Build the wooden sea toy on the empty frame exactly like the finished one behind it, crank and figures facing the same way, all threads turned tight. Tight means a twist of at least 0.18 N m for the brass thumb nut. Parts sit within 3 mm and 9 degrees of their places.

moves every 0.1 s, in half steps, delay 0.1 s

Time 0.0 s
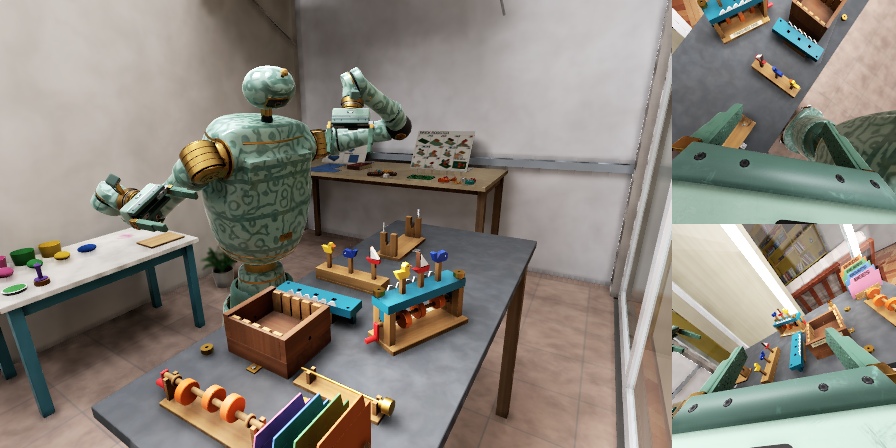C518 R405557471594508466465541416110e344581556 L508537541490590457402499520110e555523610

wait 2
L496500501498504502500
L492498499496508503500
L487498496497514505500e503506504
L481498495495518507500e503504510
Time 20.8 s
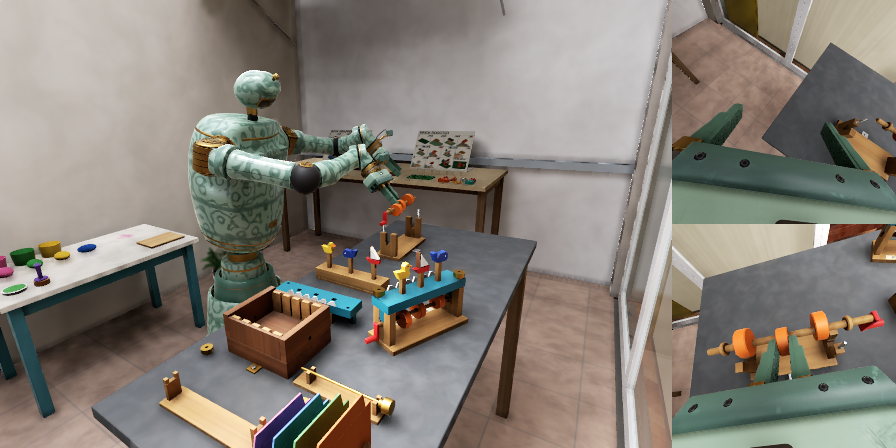C518 R550586566558571459442500419015e474552532 L563572645570571487482500402110e499551717

R501566510
R501546506
R500522502
hold
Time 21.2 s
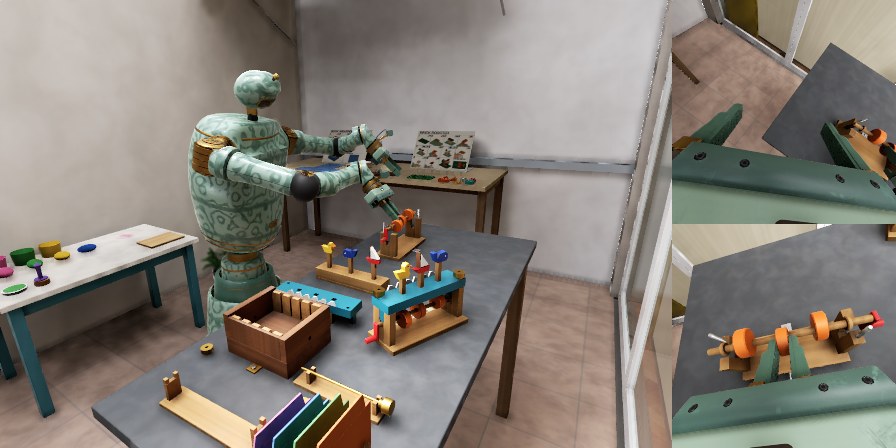C518 R551599567558571459442500419015e473559534 L563572645570571487482500402110e499551717

R500498500502500500500
hold
hold
hold
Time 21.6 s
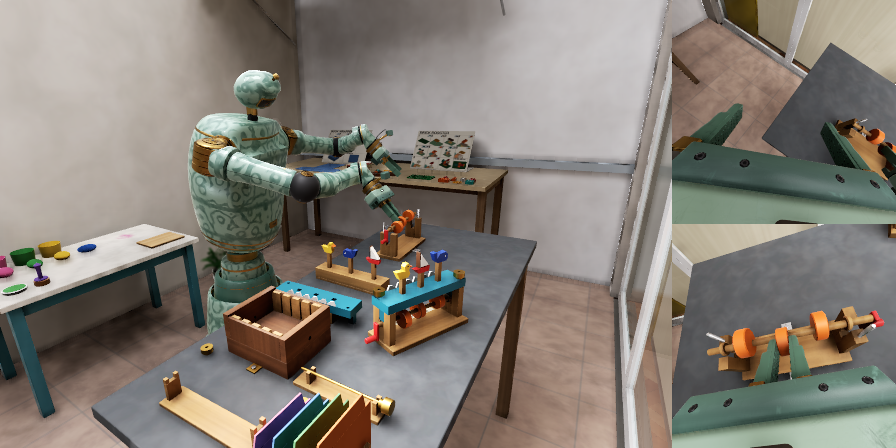C518 R551599567558571460442501419015e473559534 L563572645570571487482500402110e499551717

R498502500
R498508498
R498510498
R500510498
R500510498
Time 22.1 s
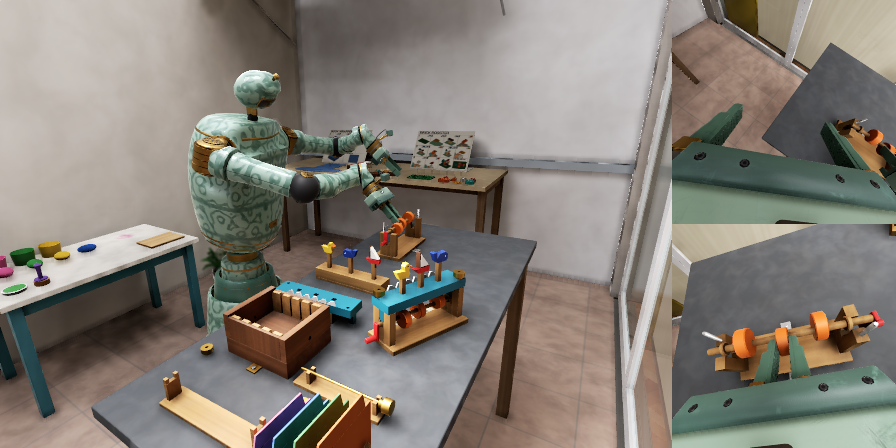C518 R551600567558571460442501419015e473560534 L563572645570571487482500402110e499551717

R498510500
R498510500
R498510500
R498512500
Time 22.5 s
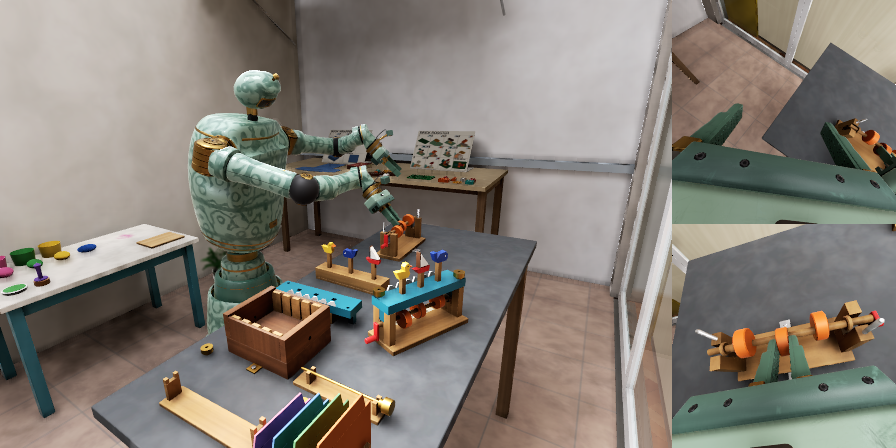C518 R551603567558571460442501419015e473561534 L563572645570571487482500402110e499551717

R498512500
R500510500
R500508500
R498510500
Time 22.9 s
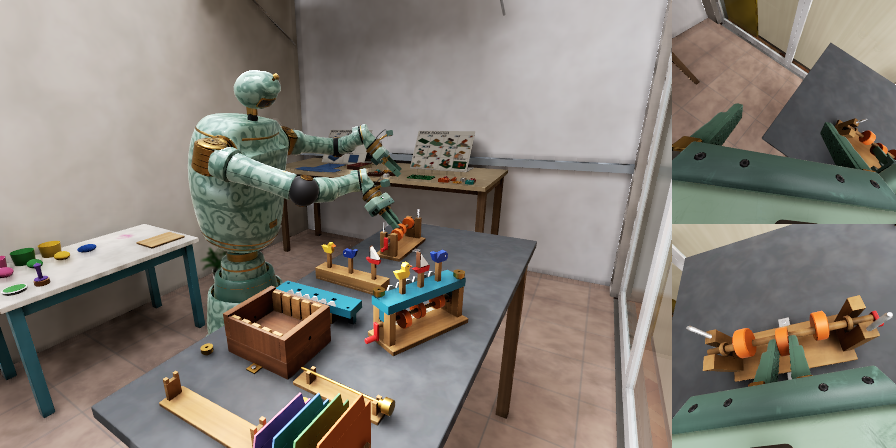C518 R551606567558571460442501419015e472562535 L563572645570571487482500402110e499551717

R498510500
R498510500
R500510502
R500510502
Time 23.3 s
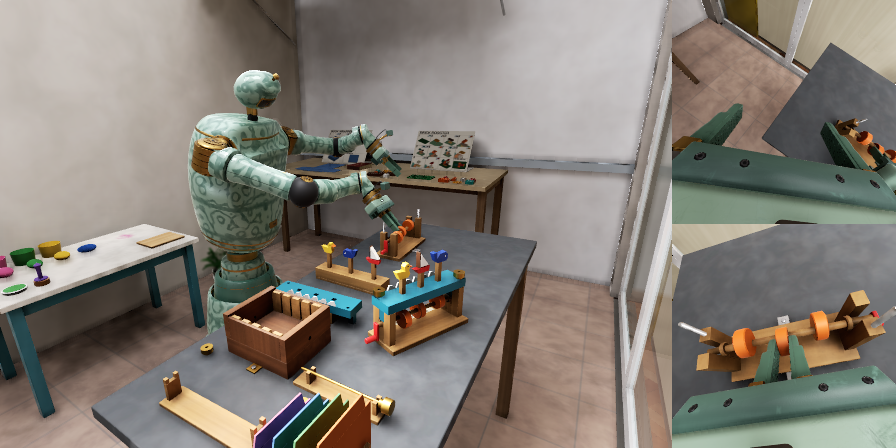C518 R551608567558571460442501419015e472563535 L563572645570571487482500402110e499551717

R498510500
R498510500
R498506500
hold
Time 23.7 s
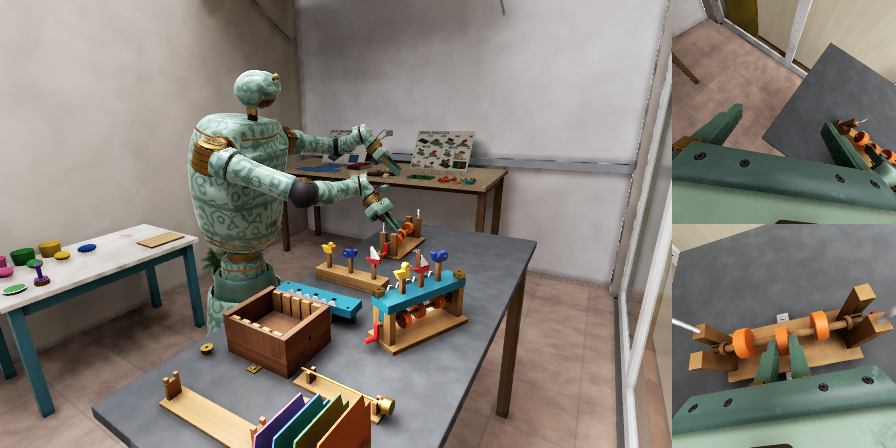C518 R551610567558571460442501419015e472564536 L563572645570571487482500402110e499551717

hold
hold
R500500500500500500517
hold
hold
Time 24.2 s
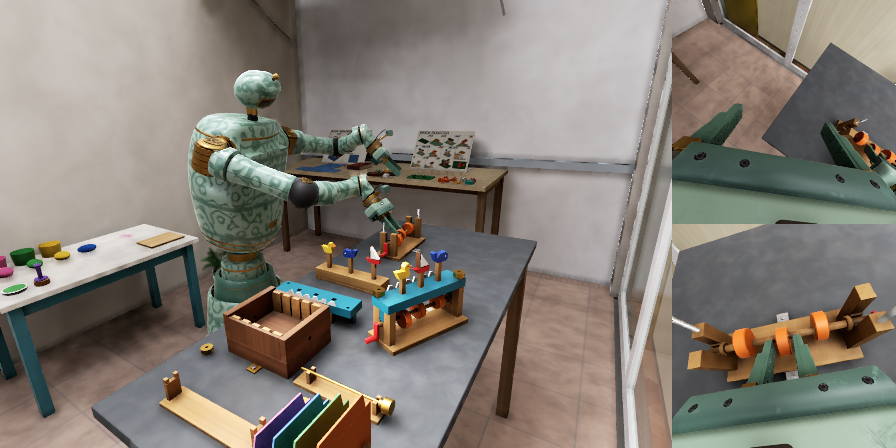C518 R551611567558571459442500418032e472564536 L562572645570571487482500402110e499551717

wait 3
R489486506
R478474513
R469462521
R465452521500500502500
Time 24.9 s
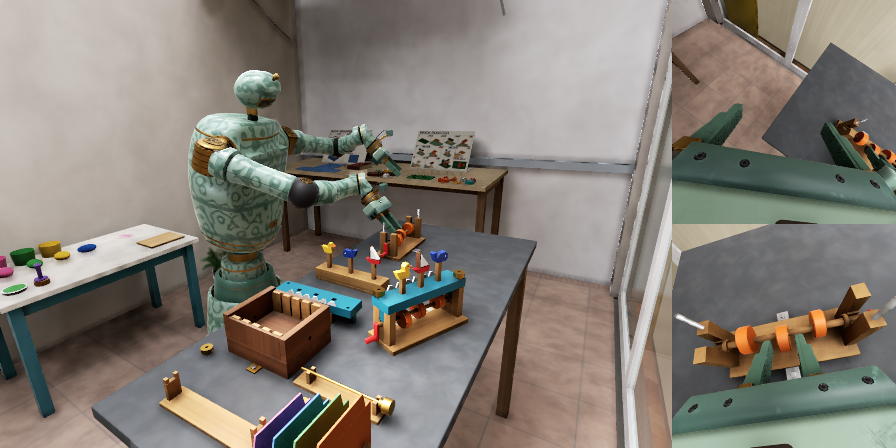C518 R549608569558571460442501418032e472564535 L563572645570571487482500402110e499551717

R464430514503500504500e506476487
R464410499505500507500
R458410474508500511500
R452426449508500515500
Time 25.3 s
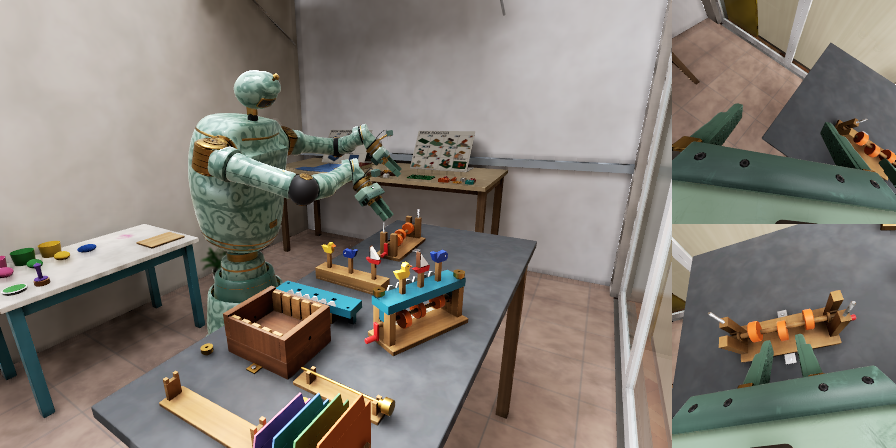C518 R542595571556573461443501418032e472560532 L563572645570571487482500402110e499551717

R448452423509500517500
R446476407509500517507
R446494399509500517500
R448500397509500517506
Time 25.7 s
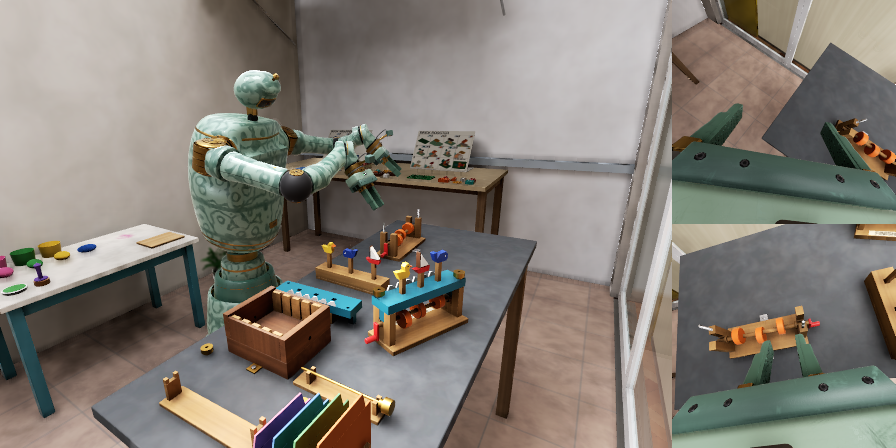C518 R531584558549581467443501418039e467555516 L563572645570571487482500402110e499551717

R448504397511500517500
R448504397511500517506
R448502399509500517500e427504430
R448502399508500515506
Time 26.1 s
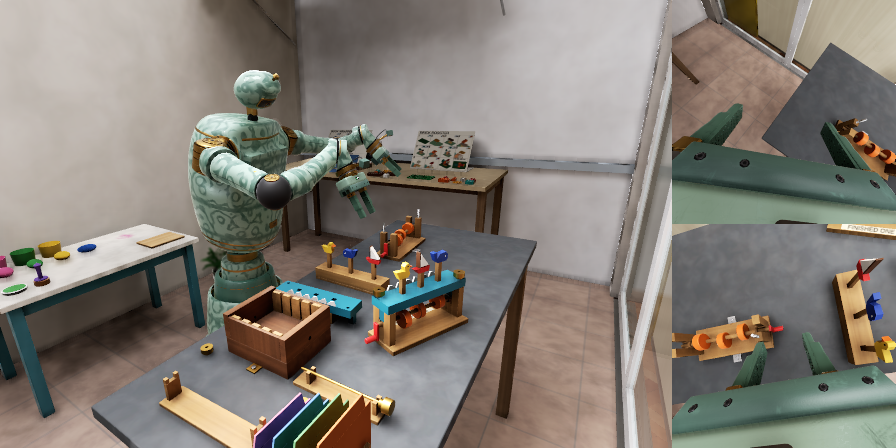C518 R522584540542587473444501417051e454554498 L563572645570571487482500402110e499551717

R446502397508500515500
R446504399509500517506
R449502400509500517500
R448502399510500515505
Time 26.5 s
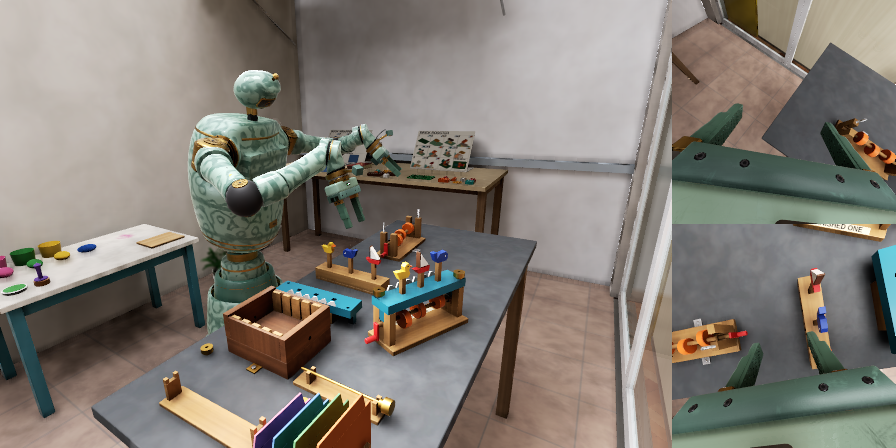C518 R509584516531593479444500417063e438554486 L562572645570571487482500402110e499551717

R448500399510500515500
R446502399508498515506
R449500400508498515500
R449500400508500515504
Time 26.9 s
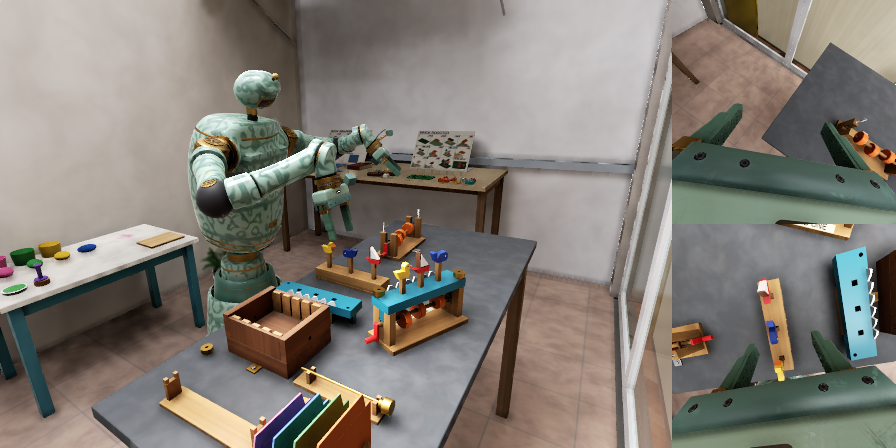C518 R498585495521597486445500416074e422552479 L562572645570571487482500402110e499551717

R449500400508500515500
R449506402509500517500
R452528412511500517500
R461550427511498517500
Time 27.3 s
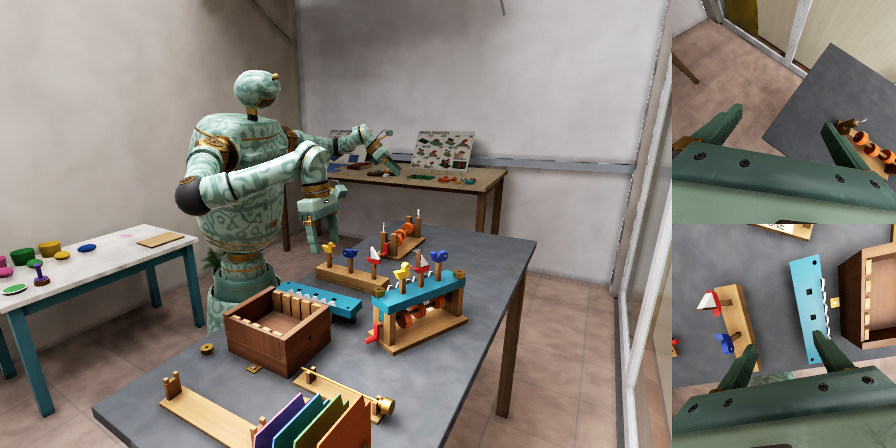C518 R488585474511599493446500416078e412549476 L562572645570571487482500402110e499551717

R473558455508498515500
R487552484504500512500
R496532499501500506500
hold
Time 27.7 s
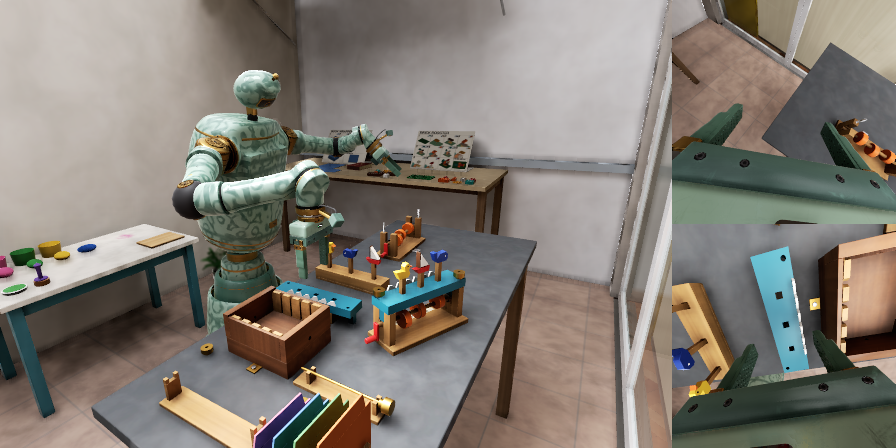C518 R482596464500600500446500416078e411552476 L562572645570571487482500402110e499551717

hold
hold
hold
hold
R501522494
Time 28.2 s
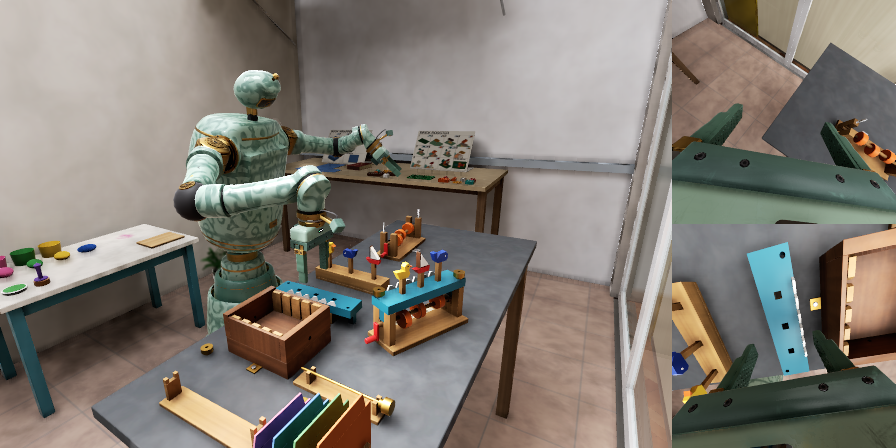C518 R482598464500600500446500416078e412553476 L563572645570571487482500402110e499551717

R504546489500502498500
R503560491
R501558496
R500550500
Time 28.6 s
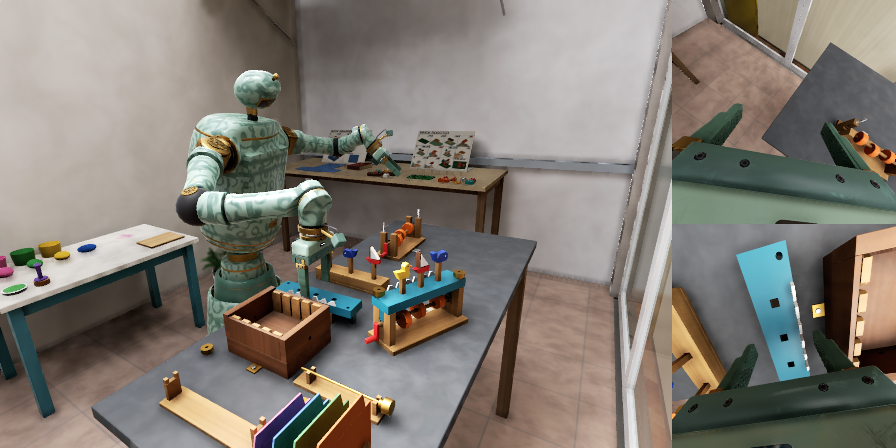C518 R482607462500600500446500416078e412556477 L563572645570571487482500402110e499551717

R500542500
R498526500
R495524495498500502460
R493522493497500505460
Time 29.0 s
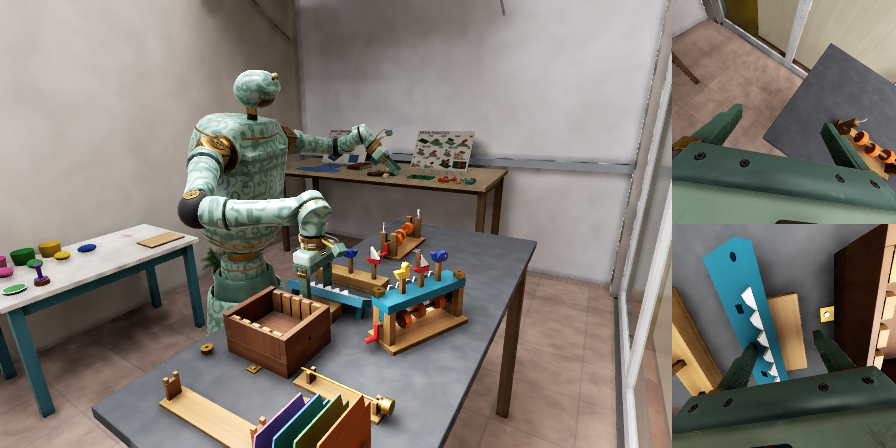C518 R484612464503600502446503416075e412559478 L562572646570570487482500402110e499551717

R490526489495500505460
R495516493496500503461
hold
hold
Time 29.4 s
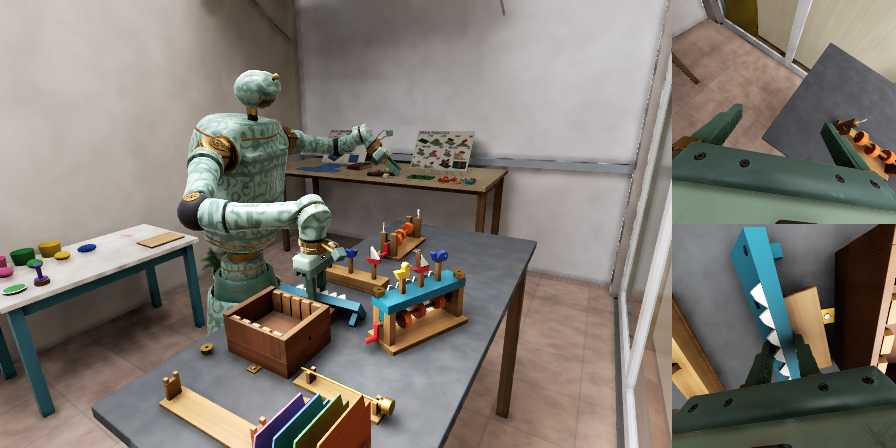C518 R483614463502600502446503416029e412560478 L562572646570571487482500402110e499551717

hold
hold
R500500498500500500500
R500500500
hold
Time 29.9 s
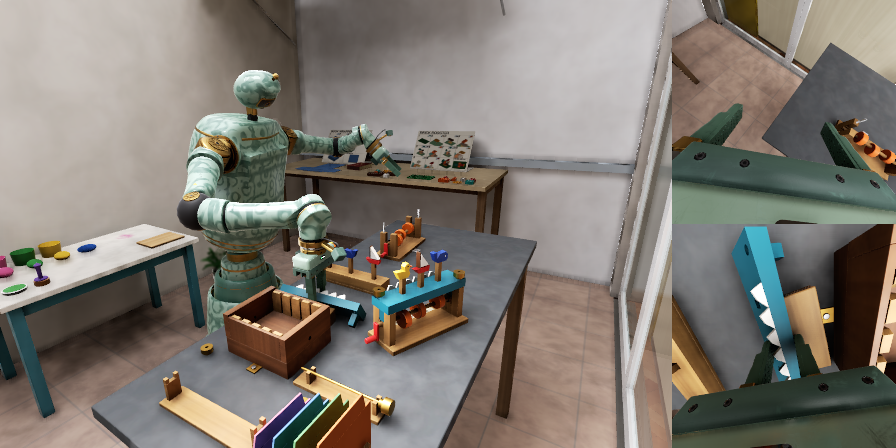C518 R483614463502600501446502416029e412560478 L562572646570571487482500402110e499551717

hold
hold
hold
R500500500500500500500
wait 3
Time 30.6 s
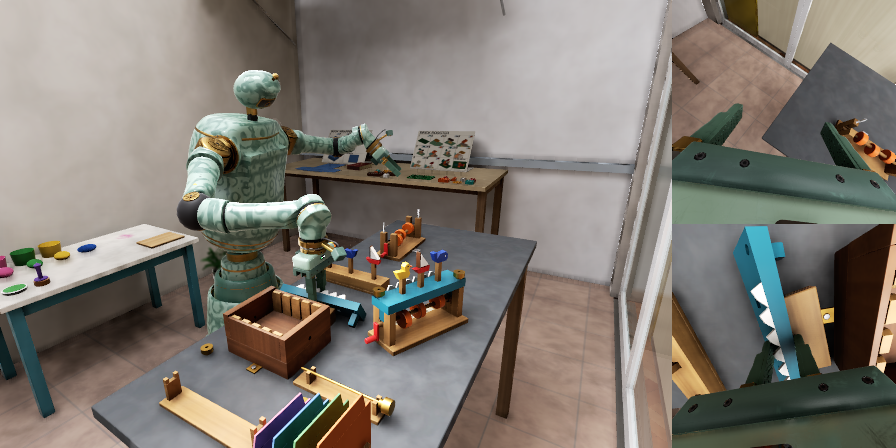C518 R483613463502600502446503416028e412560478 L562572645570571487482500402110e499551717

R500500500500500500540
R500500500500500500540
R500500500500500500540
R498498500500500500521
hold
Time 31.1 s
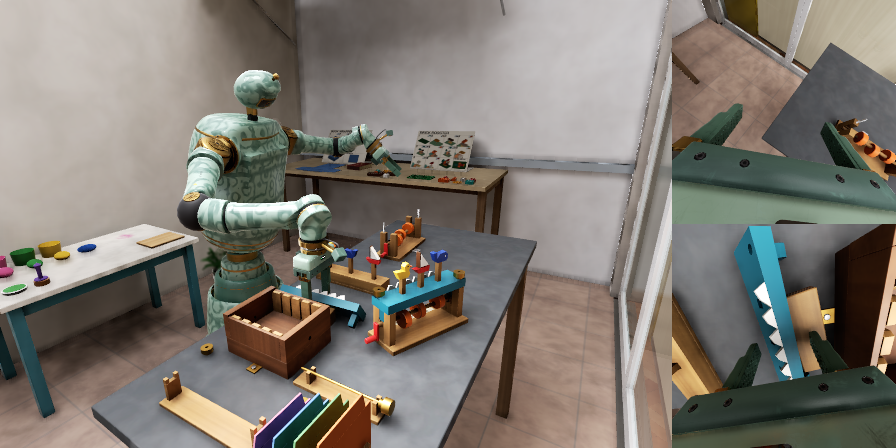C518 R483614463502600502446503416076e412560478 L563572645570571487482500402110e499551717

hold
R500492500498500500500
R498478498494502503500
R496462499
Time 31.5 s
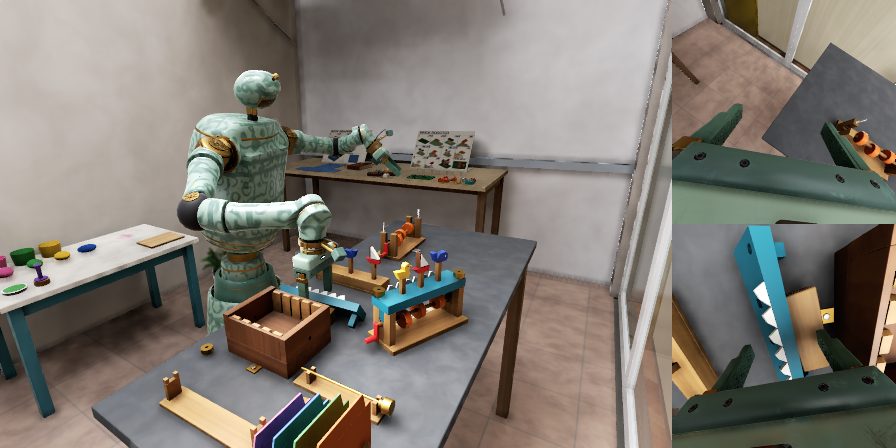C518 R483613463502600502446502416088e412560478 L563572645570571487482500402110e499551717

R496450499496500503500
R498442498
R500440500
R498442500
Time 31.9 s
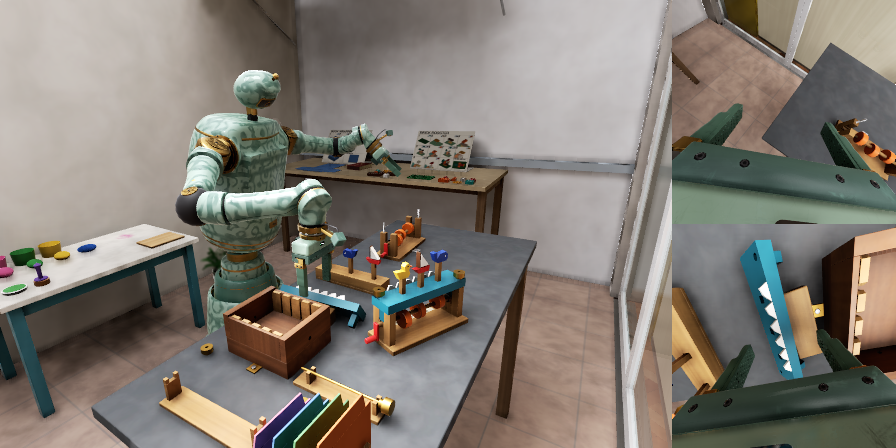C518 R482605462500600499446499416088e412556477 L562572645570571487482500402110e499551717

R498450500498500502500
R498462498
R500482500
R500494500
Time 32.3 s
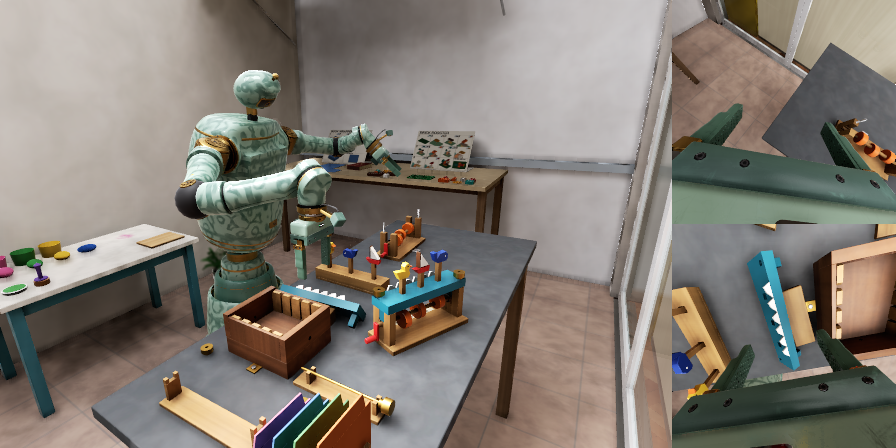C518 R482593462499600498446498416088e413551476 L562572645570571487482500402110e499551717

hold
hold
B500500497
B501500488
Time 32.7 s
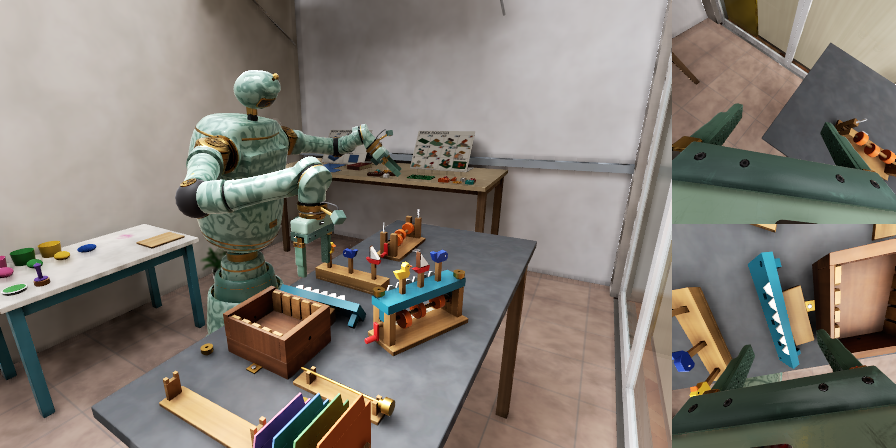C518 R482593462499600498446498416088e413551476 L562572645570571487482500402110e499551717

B503501473
B505501457
B506502443
B507502434
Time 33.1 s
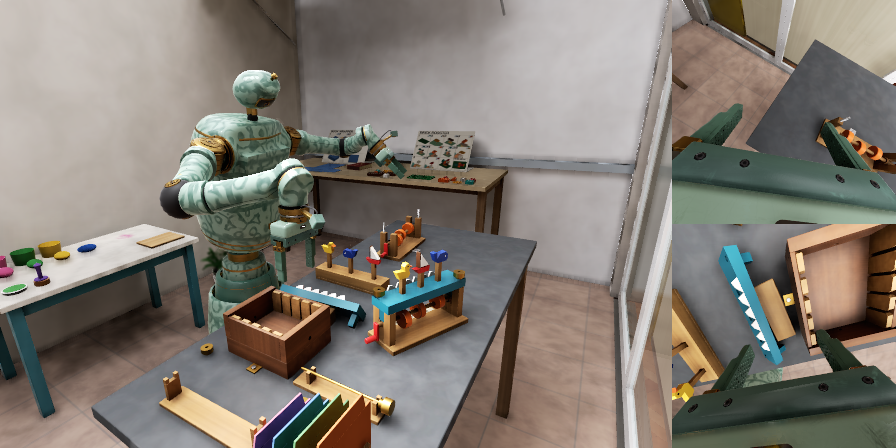C518 R469593455499600498438498421088e404551475 L566572630568571481473500404110e507551709

B508502429
B508502428
B508502432
B507501438
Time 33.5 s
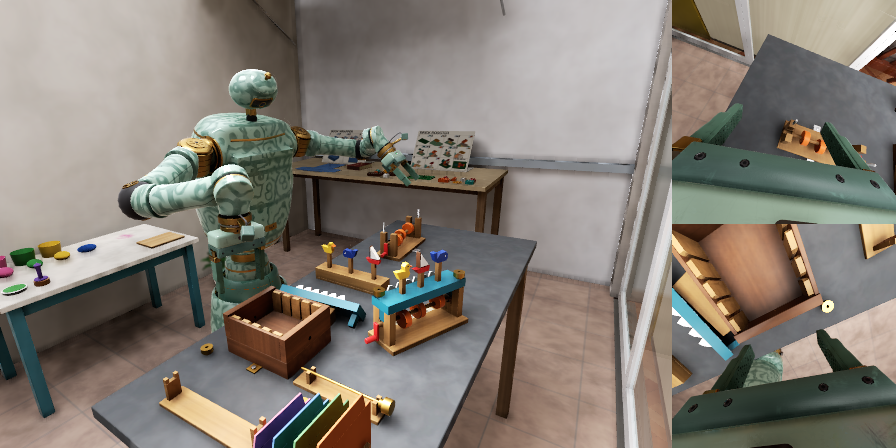C518 R438593443499600499424498435088e379551477 L568572595563571468454500411110e526551686

B505501450
B504501464
B502501481
hold
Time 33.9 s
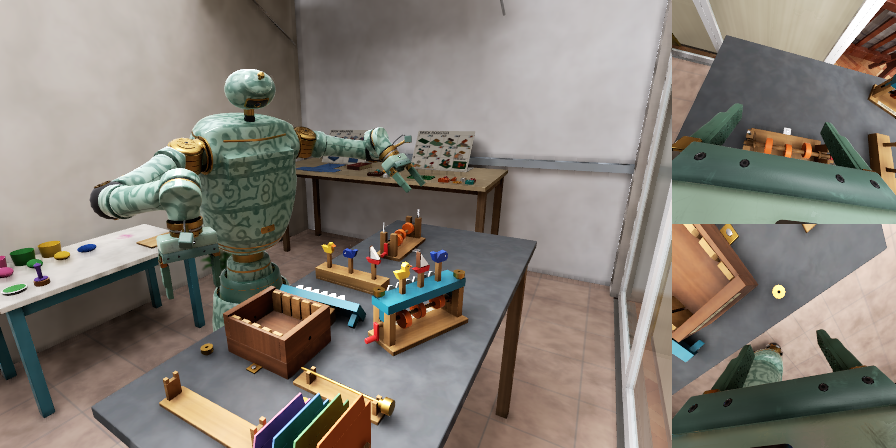C518 R417593439499600499416498446088e361551481 L566572573558571460443500418110e538551665

hold
hold
hold
R500500502500500498497
